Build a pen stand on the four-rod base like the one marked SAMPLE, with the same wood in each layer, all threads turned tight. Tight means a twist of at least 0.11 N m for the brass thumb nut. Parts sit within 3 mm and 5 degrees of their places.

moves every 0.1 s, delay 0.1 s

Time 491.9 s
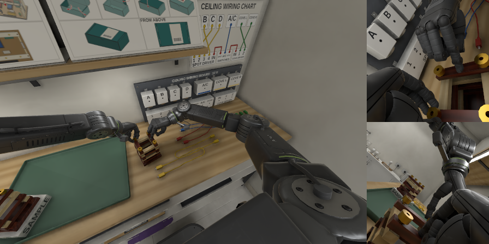C544 R461609339447580471430440461000t517537567i514542605m505537562r491533556l482532550e560578324 L442607335500600499470499404009t513473604i520451605m505450605r492466554l482467549e394529260 E475544

Lt502478491i497511496m500511495r500500498l501499498
Lt502476489i498512495m500512494r500500498
Lm500513494r500500498l500500498
Lt502476490i498513495r500500498l500500498
Lr500500498
L501500501t502473487i496514494m499514492r500500498l500500498
Lt503470485i496516493m499516492r500499498
Lt503467482i496517492m498517490l500499499
L501500501500502500500l500499499
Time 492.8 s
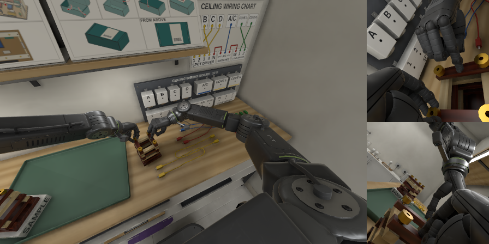C544 R461609339447580471430440461000t517537567i514542605m505537562r491533556l482532550e560578324 L442607335500600499470499404007t513471604i521451605m503453605r492465549l482466544e394529260 E475544

L501500502500510500500t502474488i495513494m502511494r500499499
L502500501500520500500i493513494l500499499
Ri506472483 L502500501500531500500t501470485i493516493m499513493
L502500502500540500500t501468482i496520490m499515491
L502500501500545499500
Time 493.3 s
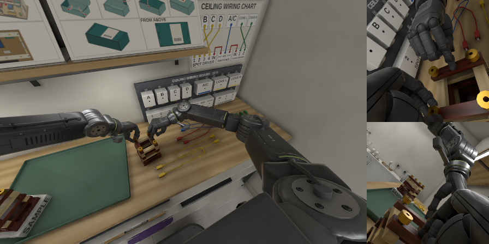C544 R461609339447580471430440461000t517537567i514542605m505537562r491533556l482532550e560578324 L441607335499600499450498414008t517471604i518449605m506453605r492464547l482465543e393532260 E475544

L502499500500548498500t497468482m498513492
L502499499500549498500t494468482e504539509
L503499499500550498500
L503499499500550499500t489471484i499524489m499510493
L503498499500547499500
